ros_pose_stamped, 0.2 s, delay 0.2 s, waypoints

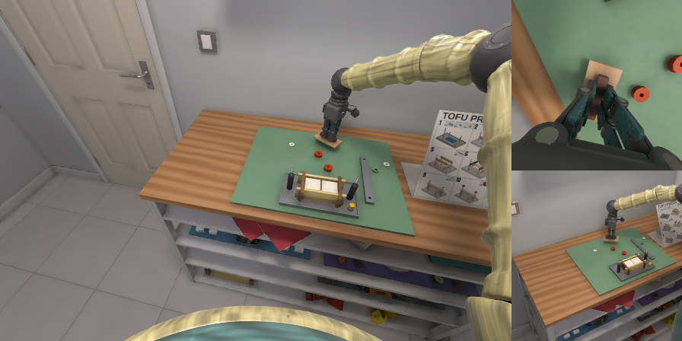R 946 -268 69, 0 0 -100, -73 69 0, 14. Base. Camera 134 3 640, 71 3 -70, 5 -100 0
pose: {position: {x: 0.9459, y: -0.2676, z: 0.0686}, orientation: {x: -0.396, y: 0.918, z: 0.000, w: 0.002}}
gripper: {position: 0.0140}
base: {forward: 0.0000, left: 0.0000, turn_left: 0.000}

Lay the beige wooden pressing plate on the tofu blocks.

pose: {position: {x: 0.8465, y: -0.2415, z: 0.1011}, orientation: {x: -0.483, y: 0.876, z: -0.001, w: 0.001}}
gripper: {position: 0.0000}
base: {forward: 0.0000, left: 0.0000, turn_left: 0.001}
